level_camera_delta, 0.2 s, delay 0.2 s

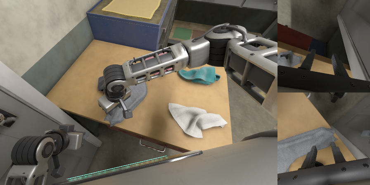R -99 471 220, -17 99 2, -70 -11 -71, 40. L -236 505 128, 4 91 41, -100 0 9, 46. Base. Head -12 57. Camera 1339, 0 84 54, 100 0 0

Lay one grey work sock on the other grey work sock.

R493528476505485476500 L500500500 B500500500 E501500
